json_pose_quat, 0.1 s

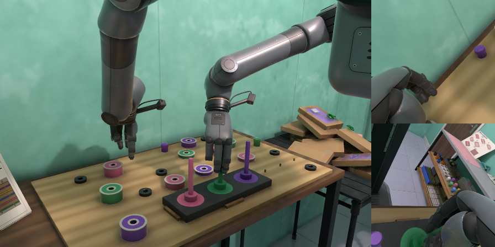R 425 1 95, 2 1 -100, -68 73 -1, 4, tips 17 38 124, 25 60 125, 6 58 125, -13 40 66. L 704 105 83, 1 0 -100, -96 29 -1, 67, tips 17 -5 124, 27 -88 125, 6 -88 125, -13 -40 66. Camera -78 562 447, 72 -63 -31, -66 -75 0
{"right": {"position": [0.425, 0.001, 0.095], "rotation": [0.011, -0.367, 0.930, 0.000], "gripper": 0.004, "thumb": [0.017, 0.038, 0.124], "index": [0.025, 0.060, 0.125], "middle": [0.006, 0.058, 0.125], "ring": [-0.013, 0.040, 0.066]}, "left": {"position": [0.704, 0.105, 0.083], "rotation": [0.005, -0.594, 0.804, -0.001], "gripper": 0.067, "thumb": [0.017, -0.005, 0.124], "index": [0.027, -0.088, 0.125], "middle": [0.006, -0.088, 0.125], "ring": [-0.013, -0.040, 0.066]}}

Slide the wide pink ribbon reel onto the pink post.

{"right": {"position": [0.424, 0.002, 0.096], "rotation": [0.004, -0.481, 0.877, 0.001], "gripper": 0.000, "thumb": [0.019, 0.053, 0.119], "index": [0.024, 0.051, 0.123], "middle": [0.006, 0.051, 0.122]}, "left": {"position": [0.704, 0.106, 0.082], "index": [0.028, -0.089, 0.125], "middle": [0.006, -0.089, 0.125], "ring": [-0.013, -0.041, 0.066]}}
